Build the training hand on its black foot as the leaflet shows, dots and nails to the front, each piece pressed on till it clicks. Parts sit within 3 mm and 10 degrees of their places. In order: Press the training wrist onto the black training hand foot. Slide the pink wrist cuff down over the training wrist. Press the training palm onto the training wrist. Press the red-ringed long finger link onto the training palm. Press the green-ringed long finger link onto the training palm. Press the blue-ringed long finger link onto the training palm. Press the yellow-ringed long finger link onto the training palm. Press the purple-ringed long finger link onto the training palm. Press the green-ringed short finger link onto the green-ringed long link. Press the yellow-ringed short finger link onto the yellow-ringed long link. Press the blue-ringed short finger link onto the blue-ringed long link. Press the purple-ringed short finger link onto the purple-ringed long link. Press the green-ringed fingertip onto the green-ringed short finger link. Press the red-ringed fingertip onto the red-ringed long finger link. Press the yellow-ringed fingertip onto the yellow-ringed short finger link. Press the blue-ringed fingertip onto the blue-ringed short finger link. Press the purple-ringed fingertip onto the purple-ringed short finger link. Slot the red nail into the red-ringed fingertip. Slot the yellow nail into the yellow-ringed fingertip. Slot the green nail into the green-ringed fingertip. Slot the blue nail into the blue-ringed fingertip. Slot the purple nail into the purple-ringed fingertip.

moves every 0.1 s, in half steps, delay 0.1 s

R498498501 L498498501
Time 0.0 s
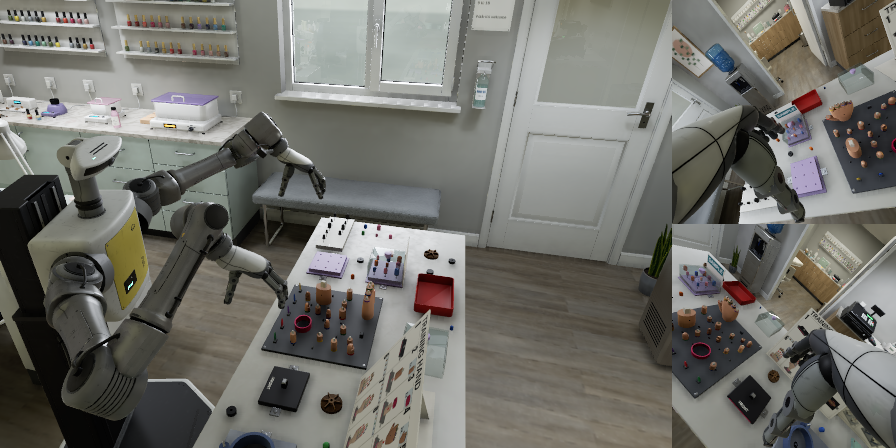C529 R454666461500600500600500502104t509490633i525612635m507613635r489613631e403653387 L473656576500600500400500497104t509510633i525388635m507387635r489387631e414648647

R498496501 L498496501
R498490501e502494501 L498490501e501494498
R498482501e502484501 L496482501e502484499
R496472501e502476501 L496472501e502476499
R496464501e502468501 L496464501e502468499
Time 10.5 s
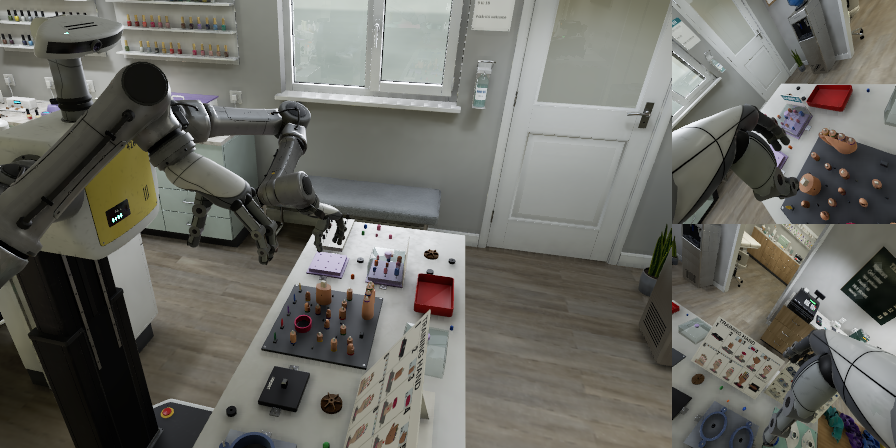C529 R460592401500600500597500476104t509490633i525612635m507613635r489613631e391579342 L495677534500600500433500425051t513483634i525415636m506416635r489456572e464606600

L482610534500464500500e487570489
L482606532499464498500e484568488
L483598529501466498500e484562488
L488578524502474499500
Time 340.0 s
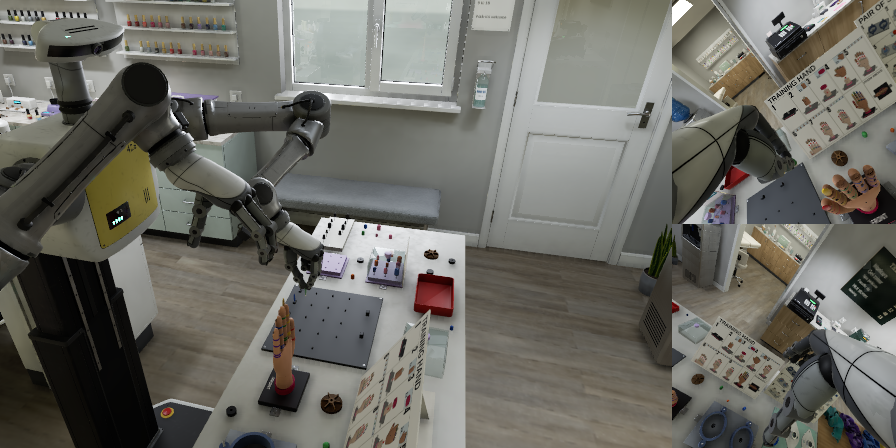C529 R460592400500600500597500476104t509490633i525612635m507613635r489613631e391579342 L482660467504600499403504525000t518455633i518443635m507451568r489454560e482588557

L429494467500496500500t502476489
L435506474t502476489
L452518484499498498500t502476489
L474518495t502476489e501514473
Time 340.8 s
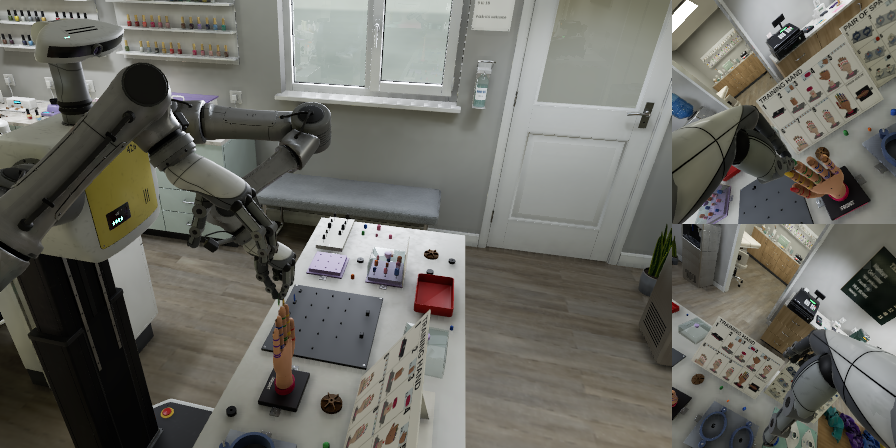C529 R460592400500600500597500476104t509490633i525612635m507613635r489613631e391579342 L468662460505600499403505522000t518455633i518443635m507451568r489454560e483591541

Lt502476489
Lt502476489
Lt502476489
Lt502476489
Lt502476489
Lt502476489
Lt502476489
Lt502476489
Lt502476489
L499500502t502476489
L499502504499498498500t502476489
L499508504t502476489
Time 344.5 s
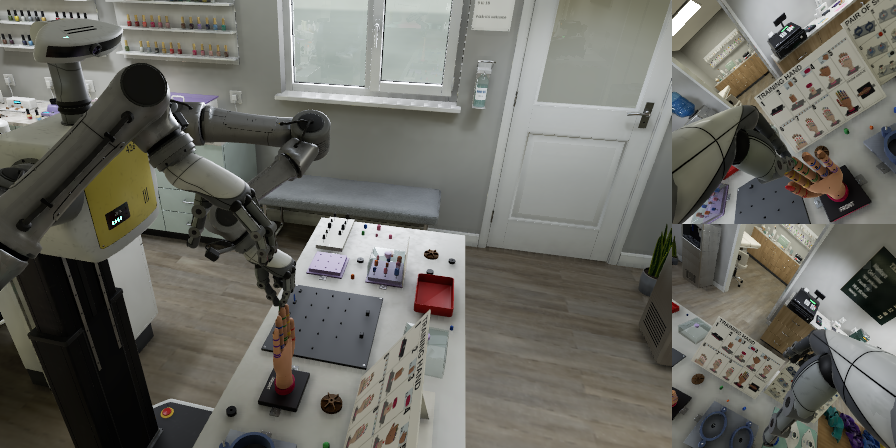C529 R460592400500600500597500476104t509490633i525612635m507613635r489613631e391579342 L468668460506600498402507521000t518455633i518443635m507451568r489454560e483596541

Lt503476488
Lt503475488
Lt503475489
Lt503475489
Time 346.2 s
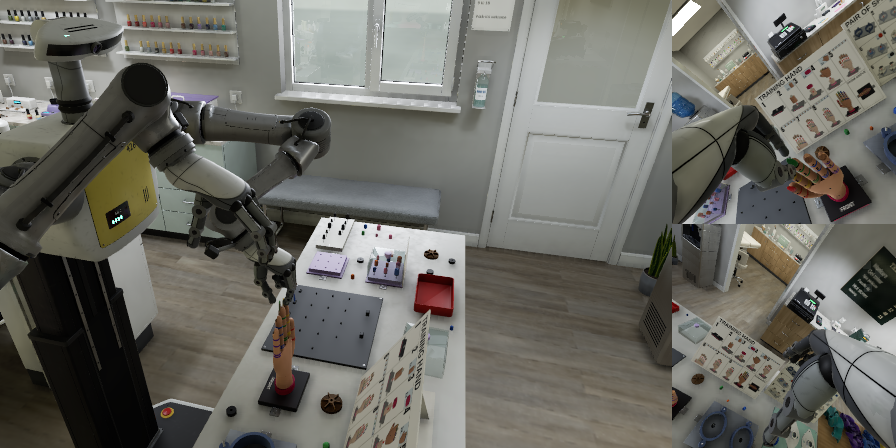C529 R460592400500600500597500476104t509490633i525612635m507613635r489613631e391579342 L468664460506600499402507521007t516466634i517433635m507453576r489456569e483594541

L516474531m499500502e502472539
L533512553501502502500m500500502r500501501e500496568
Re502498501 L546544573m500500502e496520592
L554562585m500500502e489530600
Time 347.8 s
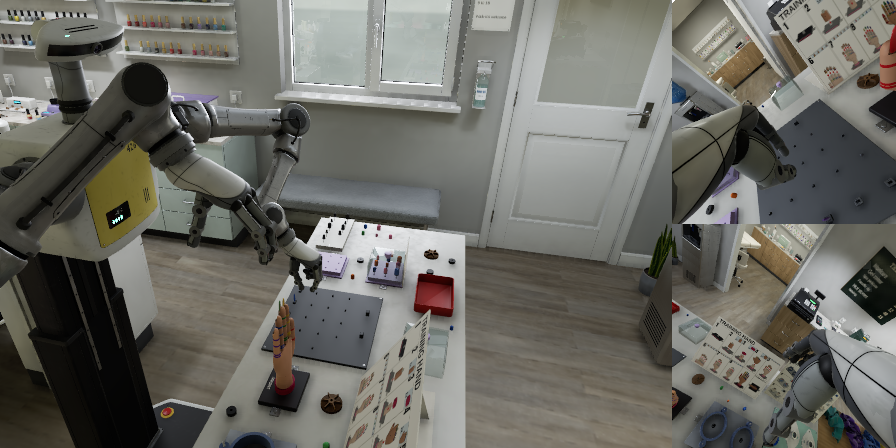C529 R460592401500600500597500476104t509490633i525612635m507613635r489613631e391579342 L477706525502600500403502526006t516466635i517433635m507453580r489457571e460609606

L451558590e447514556
L458552582501502502500e453508548
L469534556
L484518527
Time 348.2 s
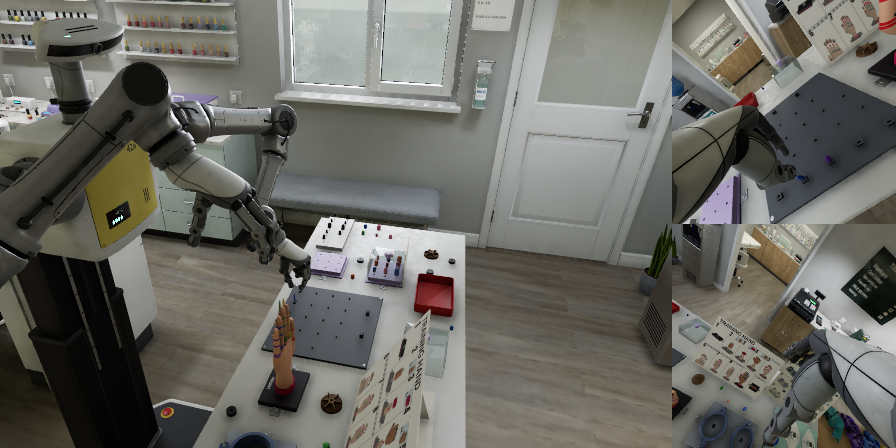C529 R460592401500600500597500476104t509490633i525612635m507613635r489613631e391579342 L469717541501600500404501527006t516466635i517433635m507453580r489457571e450611616

L494506510501500502500
hold
hold
hold
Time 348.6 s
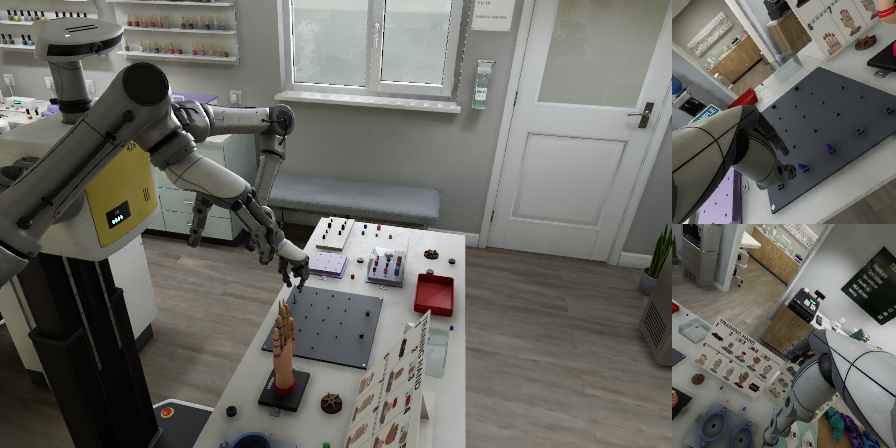C529 R460592401500600500597500476104t509490633i525612635m507613635r489613631e391579342 L469718542500600500404500527006t516466635i517433635m507453580r489457571e449611616

hold
hold
L498498499
hold
hold
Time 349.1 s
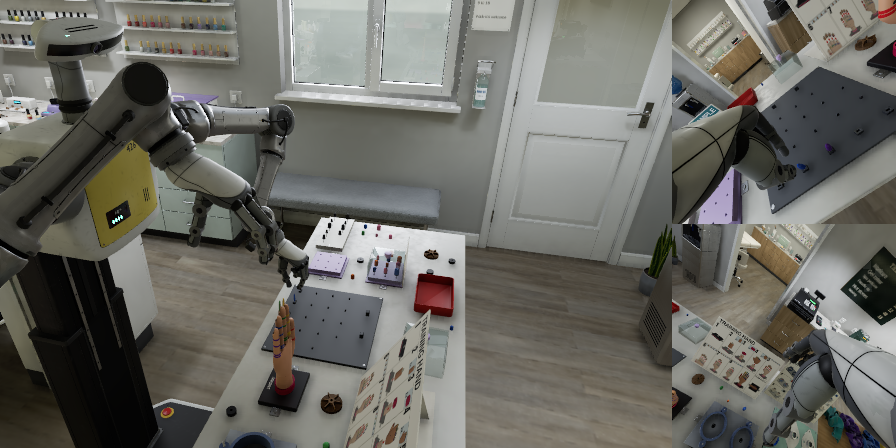C529 R460592401500600500597500476104t509490633i525612635m507613635r489613631e391579342 L468718542500600500404500527006t516466635i517433635m507453580r489457571e449611616

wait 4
L498502499
L497506497500498500500
L495520497
L495532497499496498500
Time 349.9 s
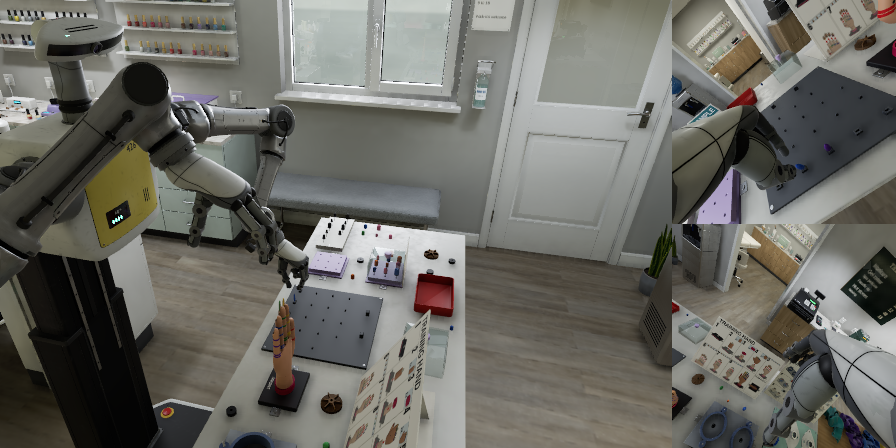C529 R460592401500600500597500476104t509490633i525612635m507613635r489613631e391579342 L468718542500600500404500527006t516466635i517433635m507453580r489457571e449612616

L496534499
L496528499500500500500
L498516501
L498508501
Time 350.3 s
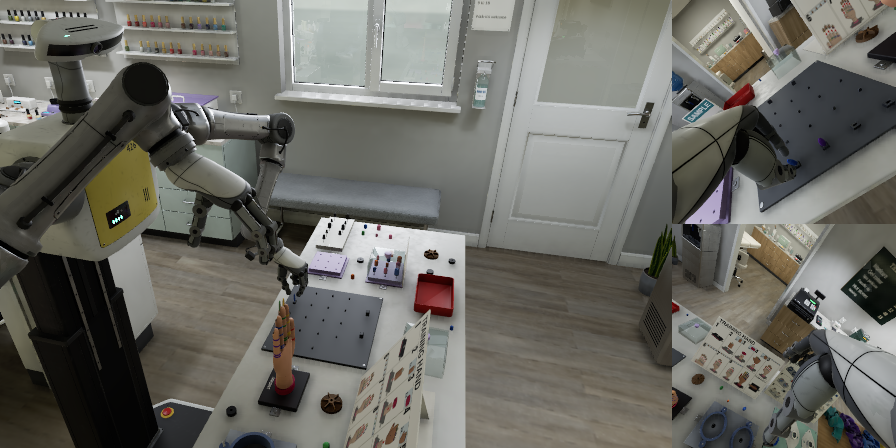C529 R460592401500600500597500476104t509490633i525612635m507613635r489613631e391579342 L468725542500600500403500525006t516466635i517433635m507453580r489457571e449617614

hold
hold
hold
Lt501496500i500502501
Lt501494500i500503501
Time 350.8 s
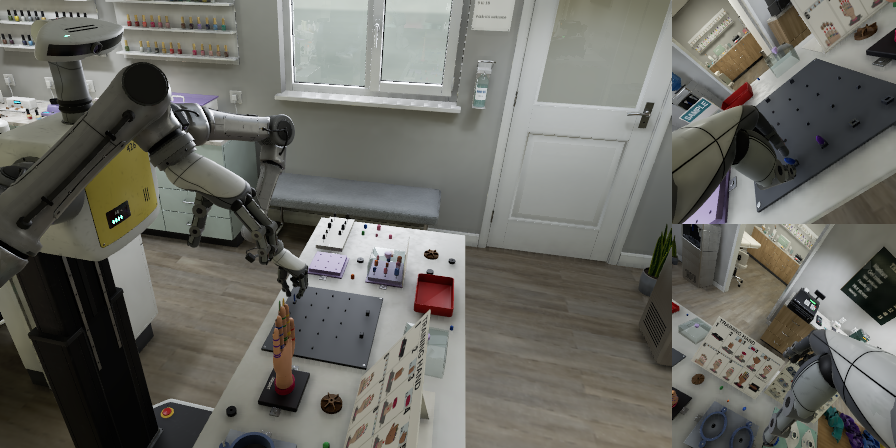C529 R460592401500600500597500476104t509490633i525612635m507613635r489613631e391579342 L468726542500600500403500526006t516466635i517433635m507453580r489457571e449618614

Li500504500
Lt501495500i501507500
Lt501495500i501506500
Lt501495500i501506500
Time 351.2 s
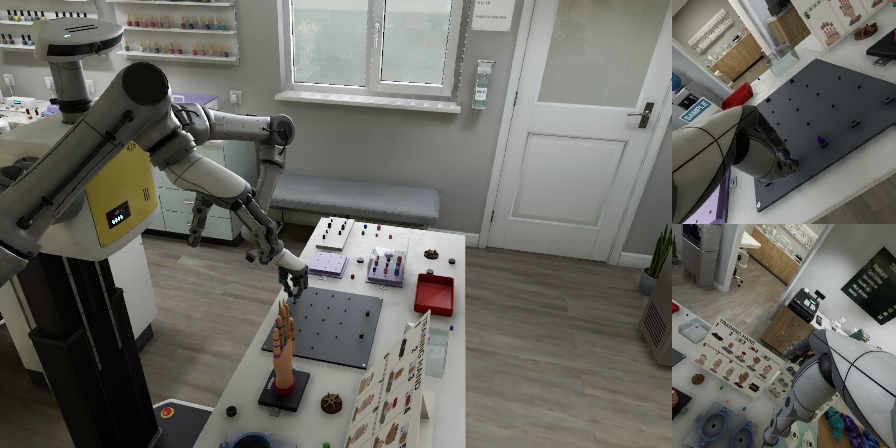C529 R460592401500600500597500476104t509490633i525612635m507613635r489613631e391579342 L468726542500600500403500526000t517458635i518440636m507453580r489457571e449618614

Li500505499
Lt501491496i502512495m500500499r500500499
Lt502480491i504522490m500500496r500500497
Lt503473487i506528486
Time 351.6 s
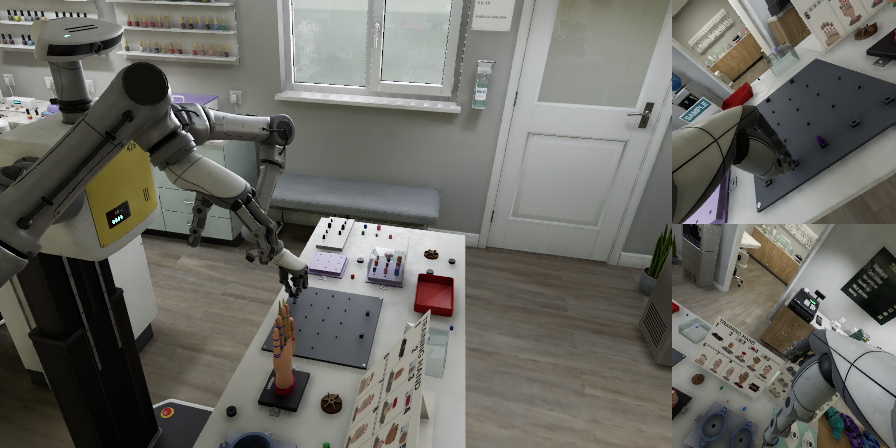C529 R460592401500600500597500476104t509490633i525612635m507613635r489613631e391579342 L468726542500600500403500526000t517456634i518443635m507453579r489457570e449618614

L498498501t503473488i505526487m500500497r500500497
L498496501t503474488m500500497r500500497
L498490501t503474488i505526487m500500497r500500497e507492496
L498486501t502474488m500500497r500500497
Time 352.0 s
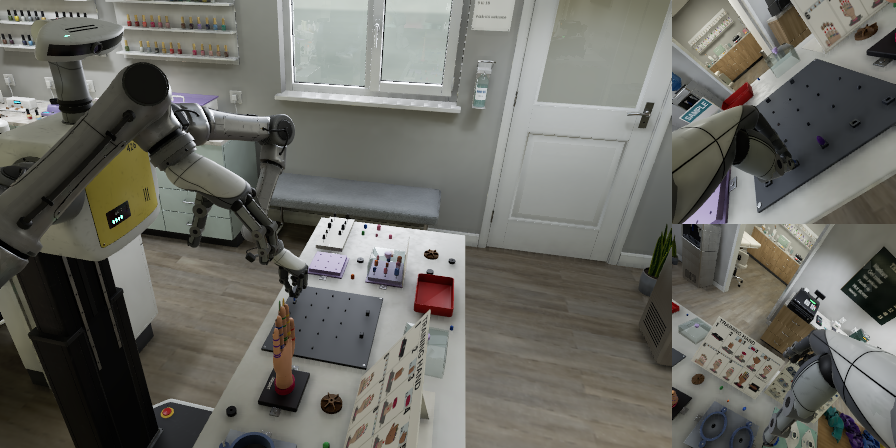C529 R460592401500600500597500476104t509490633i525612635m507613635r489613631e391579342 L468726542500600500403500526000t518456634i518443635m507453574r489457566e449617614

L498478499t503474488m500500497r500499497
L498468499t503474488m500500497r500499497
L498468501t503474488m500500497r500499497
L498476501t503474488m500500497r500499498
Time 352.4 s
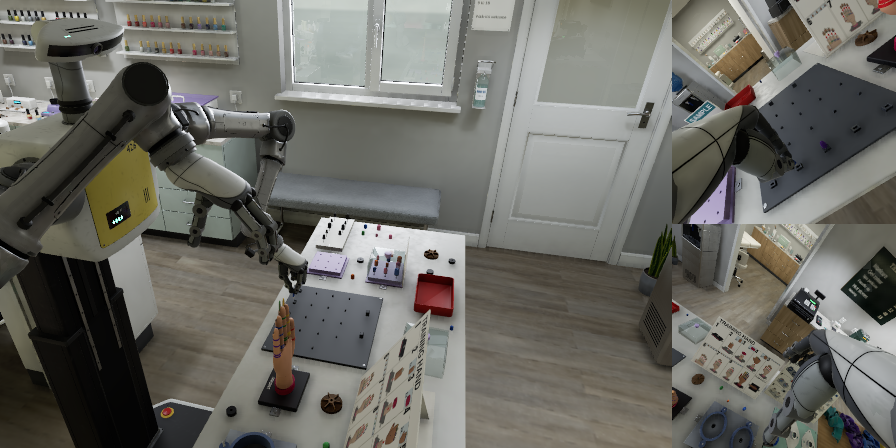C529 R460592401500600500597500476104t509490633i525612635m507613635r489613631e391579342 L468720542500600500403500526000t518455634i518443635m507453571r489456562e449614616

L498486501t503474488m500499497
Lt503474488r500498499
Lt503474488
Lt503474488
Lt503474488
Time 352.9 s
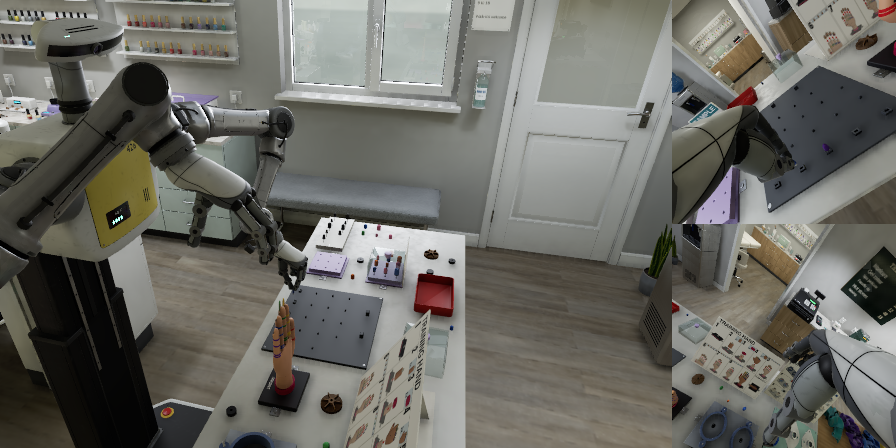C529 R460592401500600500597500476104t509490633i525612635m507613635r489613631e391579342 L468719542500600500403500526000t518455634i518443635m507451568r489453560e449613616

L499496498t503474488
L500494494t503474488
L507486481500498500500t503474488
L517472462t503474488e528496472
L523460446499498498500t503474488e538492463
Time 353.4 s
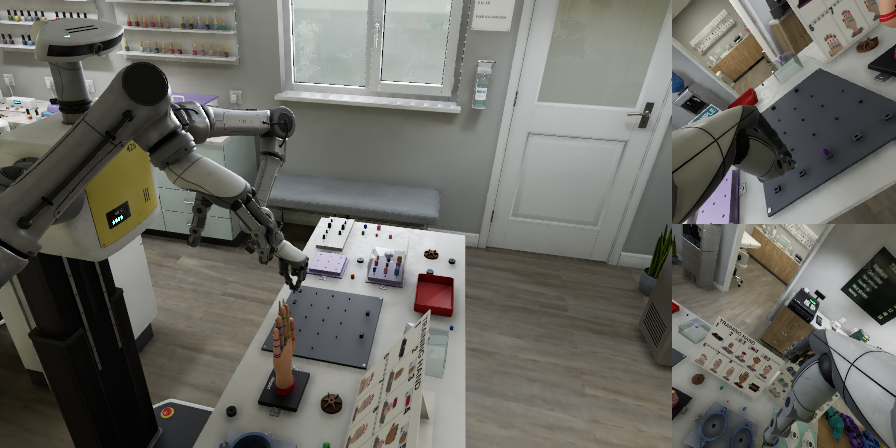C529 R460592401500600500597500476104t509490633i525612635m507613635r489613631e391579342 L469717539500600500403500525000t518455634i518443635m507451568r489453560e450612615

L527454437501496498500t503474488e544490457
L530452434t503474488e543492453
L529452432500496500500t503474488e545486451
L528452435500496500500t503474488
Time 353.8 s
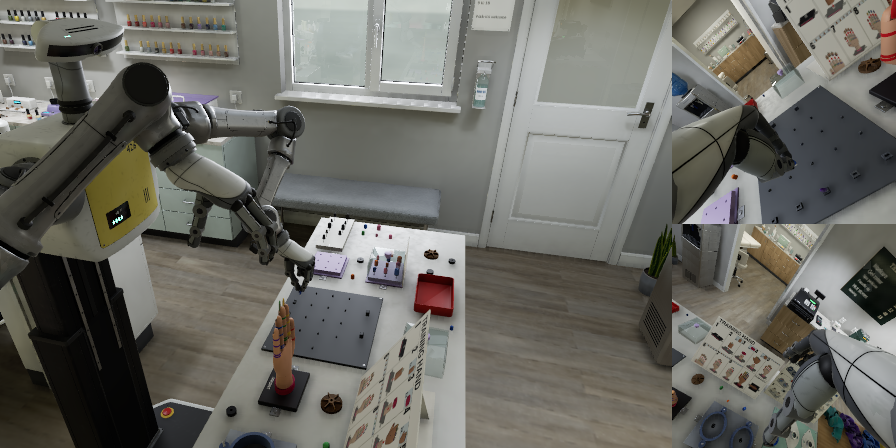C529 R460592401500600500597500476104t509490633i525612635m507613635r489613631e391579342 L476707524501600500403501522000t518455634i518443635m507451568r489453560e460610605

L529452436t503474488
L531452436501496498500t503474488
L530450434t503474488e541478444
L528450433499496498500t503474488e540476440
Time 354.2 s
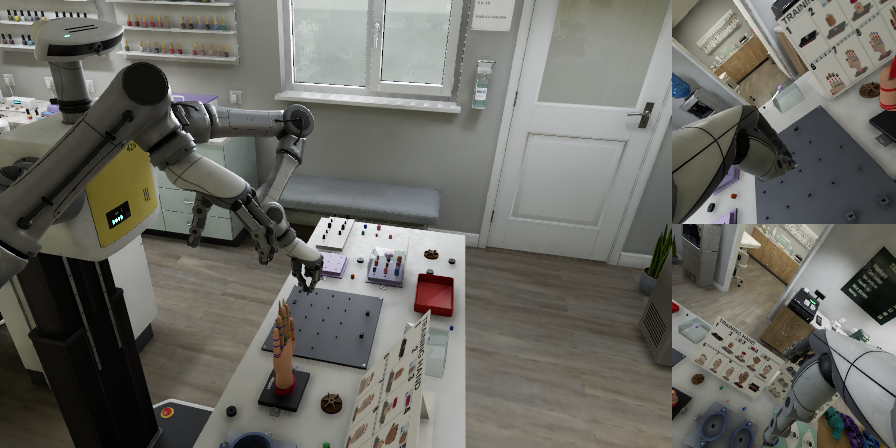C529 R460592401500600500597500476104t509490633i525612635m507613635r489613631e391579342 L482698513501600500402501520000t518455634i518443635m507451568r489453560e466608597

L526450435t503474488
L522450436501496498500t503474488
L515450438501496498500t503474488
L504450437t503474488e527478439
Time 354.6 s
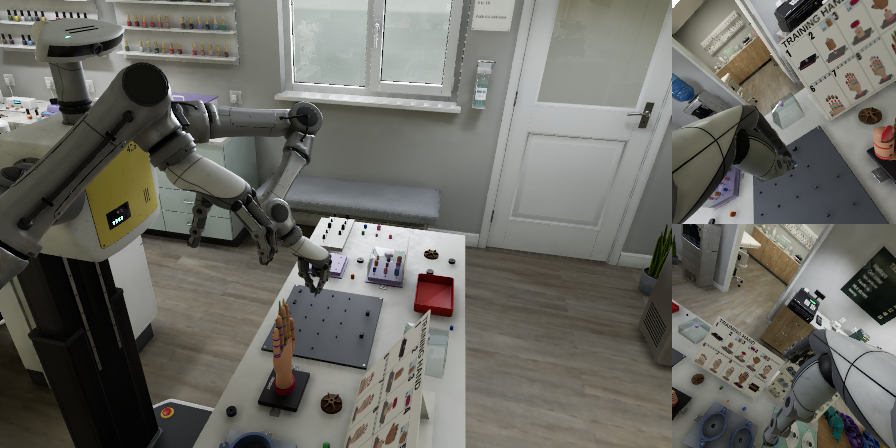C529 R460592400500600500597500476104t509490633i525612635m507613635r489613631e391579342 L488687497502600501401502517000t518455634i518443635m507451568r489453560e475602583

L498450438500496500500t503474488e525476439
L488448441t503474488e524472434
L480448441499496498500t503474488
L472446443501496498500t503474488
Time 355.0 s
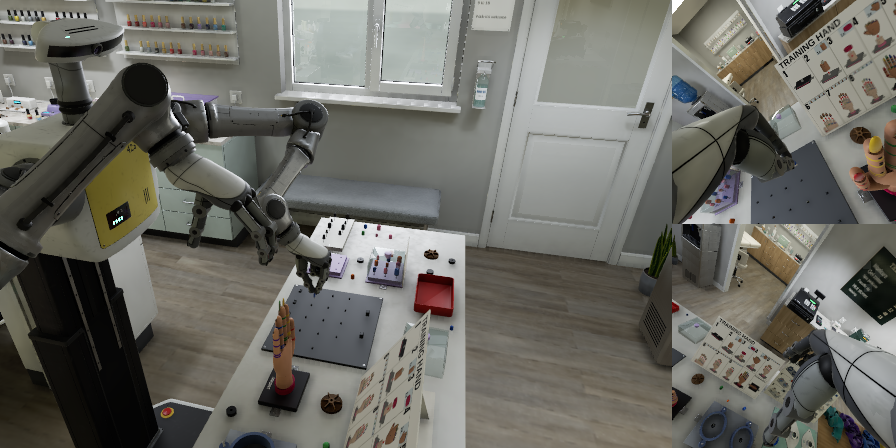C529 R460592400500600500597500476104t509490633i525612635m507613635r489613631e391579342 L486678486502600501401502515000t518455634i518443635m507451568r489453560e478598573

L466446443t503474488
L462446444500498500500t503474488
L460446444500496500500t503474488e511472427
L460446444t503474488e509468425
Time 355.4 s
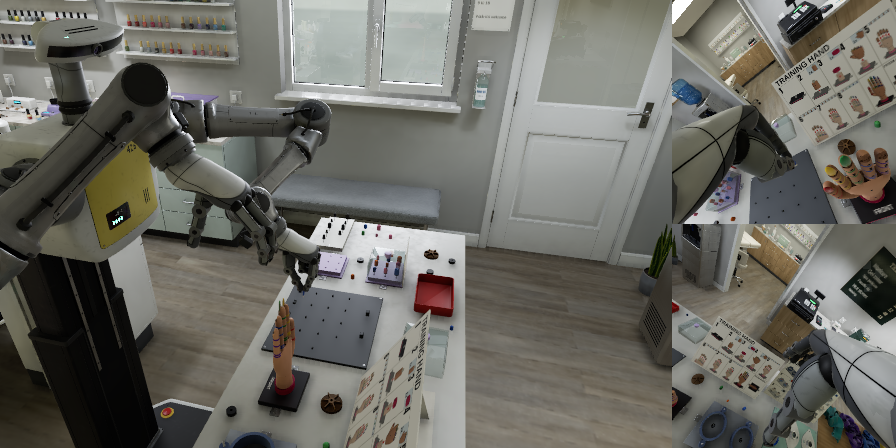C529 R460592400500600500597500476104t509490633i525612635m507613635r489613631e391579342 L480667474503600501401503513000t518455634i518443635m507451568r489453560e482594560

L460444444499496498500t503474488e505470426
L461448446499496498500t503474488e502476429
L461452448502496499500t503474488e500474430
L467462453t503474488e495482433
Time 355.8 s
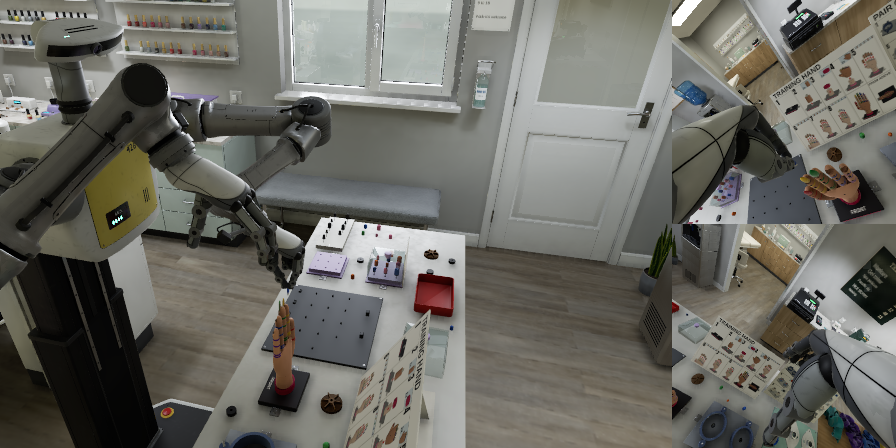C529 R460592400500600500597500476104t509490633i525612635m507613635r489613631e391579342 L472657462504600501401504510000t518455634i518443635m507451568r489453560e483588544

L471478460500498500500t503474488e496488447
L478502473t503474488e496508462
L486528485t503474488e497522474
L493546496t503474488
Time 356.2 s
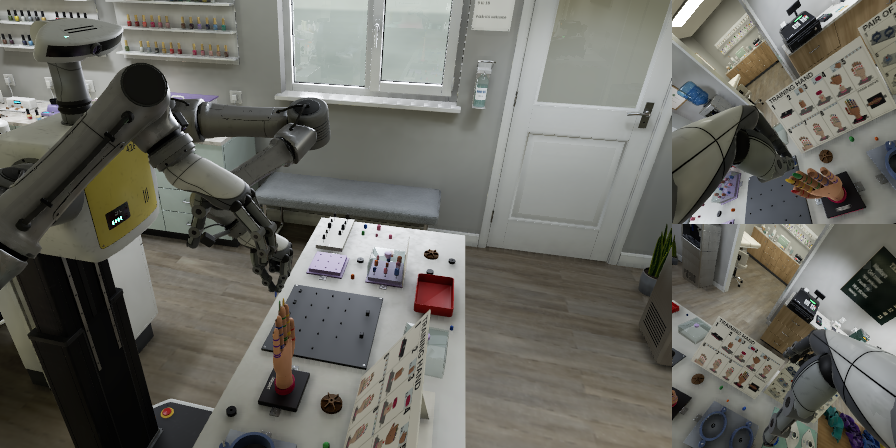C529 R460592400500600500597500476104t509490633i525612635m507613635r489613631e391579342 L466655454504600502400503508000t518455634i518443635m507451568r489453560e482587531

L498550501t503474488
L497546503t503474488
L499528502t503474488
L499512502t503474488
